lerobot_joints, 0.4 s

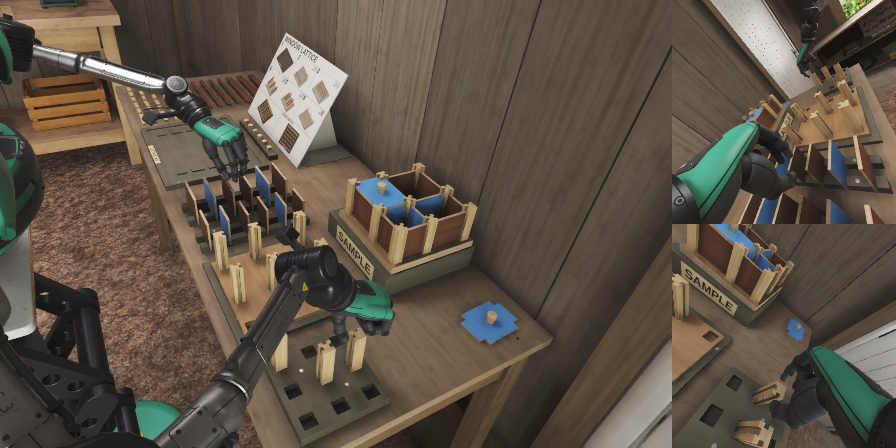R joints 37 62 -54 111 35 -60 51, 488 -252 112, 0 -1 -100, 100 1 0, 19, tips 15 23 124, 15 71 125, 6 43 74, -10 41 66, -21 39 60. L joints 33 75 -53 101 131 -37 -74, 447 244 139, 16 -31 -94, -46 82 -35, 18, tips 15 -30 124, 24 -63 125, 6 -64 125, -10 -40 66, -21 -39 60. Torso joints 362. Base. Camera 190 -638 703, 42 67 -61, 87 -48 6
{"right_j1.pos": 37.5, "right_j2.pos": 61.6, "right_j3.pos": -54.0, "right_j4.pos": 111.0, "right_j5.pos": 35.3, "right_j6.pos": -59.8, "right_j7.pos": 50.6, "right_grip.pos": 20, "right_thumb_x.pos": 15.2, "right_thumb_y.pos": 23.2, "right_thumb_z.pos": 124.2, "right_index_x.pos": 15.1, "right_index_y.pos": 70.5, "right_index_z.pos": 125.5, "right_middle_x.pos": 6.4, "right_middle_y.pos": 43.4, "right_middle_z.pos": 73.8, "right_ring_x.pos": -9.8, "right_ring_y.pos": 40.5, "right_ring_z.pos": 66.1, "right_little_x.pos": -21.5, "right_little_y.pos": 38.6, "right_little_z.pos": 59.9, "left_j1.pos": 32.7, "left_j2.pos": 74.8, "left_j3.pos": -52.6, "left_j4.pos": 100.9, "left_j5.pos": 130.7, "left_j6.pos": -37.0, "left_j7.pos": -73.9, "left_grip.pos": 19, "left_thumb_x.pos": 15.3, "left_thumb_y.pos": -30.2, "left_thumb_z.pos": 124.4, "left_index_x.pos": 23.8, "left_index_y.pos": -63.3, "left_index_z.pos": 125.3, "left_middle_x.pos": 5.8, "left_middle_y.pos": -63.5, "left_middle_z.pos": 125.5, "left_ring_x.pos": -10.2, "left_ring_y.pos": -39.9, "left_ring_z.pos": 66.0, "left_little_x.pos": -21.3, "left_little_y.pos": -39.0, "left_little_z.pos": 59.7, "t1.pos": 362.1, "forward.pos": 0.0, "left.pos": 0.0, "turn_left.pos": 0.0}

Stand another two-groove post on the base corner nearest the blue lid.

{"right_j1.pos": 36.2, "right_j2.pos": 60.7, "right_j3.pos": -54.7, "right_j4.pos": 109.4, "right_j5.pos": 33.4, "right_j6.pos": -58.0, "right_j7.pos": 51.1, "right_grip.pos": 15, "right_thumb_x.pos": 15.2, "right_thumb_y.pos": 26.7, "right_thumb_z.pos": 123.7, "right_index_x.pos": 15.2, "right_index_y.pos": 65.3, "right_index_z.pos": 124.9, "right_middle_x.pos": 6.3, "right_middle_y.pos": 43.7, "right_middle_z.pos": 73.2, "right_ring_x.pos": -9.8, "right_ring_y.pos": 39.5, "right_ring_z.pos": 66.1, "right_little_x.pos": -21.1, "right_little_y.pos": 38.7, "right_little_z.pos": 59.2, "left_j1.pos": 32.7, "left_j2.pos": 74.8, "left_j3.pos": -52.6, "left_j4.pos": 100.9, "left_j5.pos": 130.8, "left_j6.pos": -37.0, "left_j7.pos": -73.9, "left_grip.pos": 19, "left_thumb_x.pos": 15.2, "left_thumb_y.pos": -30.4, "left_thumb_z.pos": 124.4, "left_index_x.pos": 23.8, "left_index_y.pos": -64.1, "left_index_z.pos": 125.5, "left_middle_x.pos": 5.8, "left_middle_y.pos": -63.6, "left_middle_z.pos": 125.5, "left_ring_x.pos": -10.3, "left_ring_y.pos": -40.0, "left_ring_z.pos": 65.8, "left_little_x.pos": -21.8, "left_little_y.pos": -38.6, "left_little_z.pos": 60.5, "t1.pos": 362.1, "forward.pos": 0.0, "left.pos": 0.0, "turn_left.pos": 0.0}
